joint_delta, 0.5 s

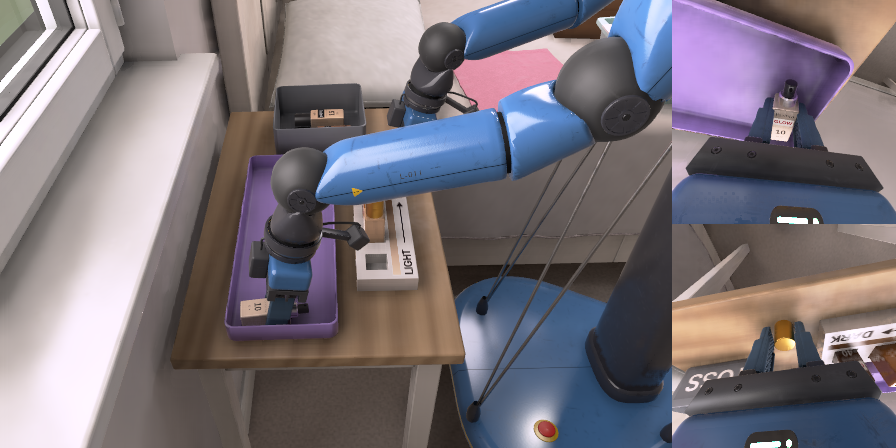R joints -19 -14 95 -5 -66 20, 377 -131 19, 26 1 -97, -1 100 1, 31. L joints -2 17 59 -2 -63 10, 576 204 22, 23 3 -97, -12 99 0, 30. Torso joints 740. Base. Camera 486 694 626, 1 -74 -67, -100 1 -2

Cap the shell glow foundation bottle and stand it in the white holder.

R500494528502479501469 L501497518502483501471 B500500500
